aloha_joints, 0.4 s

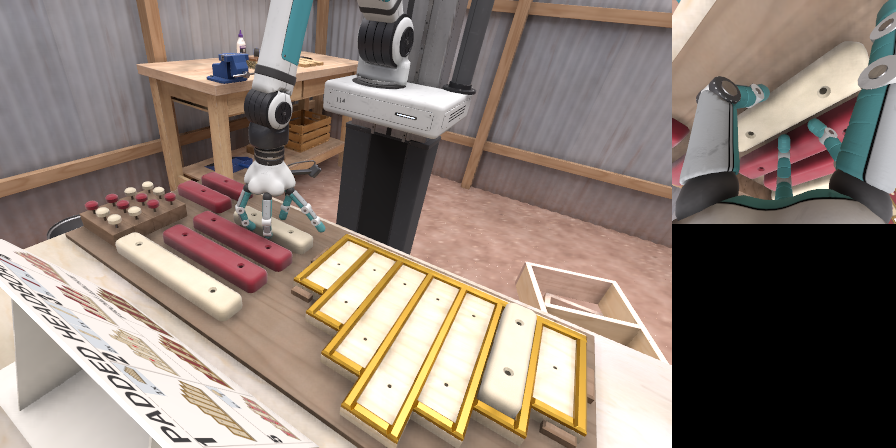R joints 3 37 124 0 19 -3, 470 -22 48, 0 0 -100, 100 -1 0, 66, tips 0 -41 146, 112 -37 129, 24 33 147, -24 33 147, -113 -37 129. Torso joints 718. Base. Camera 961 424 474, -73 -41 -54, -54 84 9
[0.058, 0.640, 2.169, 0.001, 0.334, -0.045, 0.42, 0.000, -0.041, 0.146, 0.112, -0.037, 0.129, 0.024, 0.033, 0.147, -0.024, 0.033, 0.147, -0.113, -0.037, 0.129, 0.718, 0.000, 0.000, 0.000]

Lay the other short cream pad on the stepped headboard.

[0.059, 0.660, 2.165, 0.002, 0.316, -0.045, 0.40, 0.000, -0.039, 0.146, 0.113, -0.037, 0.129, 0.023, 0.032, 0.147, -0.023, 0.032, 0.147, -0.113, -0.037, 0.129, 0.718, 0.000, 0.000, 0.000]
